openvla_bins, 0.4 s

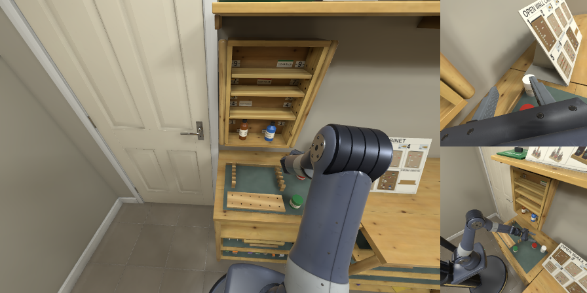R 455 54 752, 74 -9 66, 61 52 -61, 60. Base. Camera 1563, 0 -76 -65

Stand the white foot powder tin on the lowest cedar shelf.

160 154 152 128 141 139 139 128 128 128
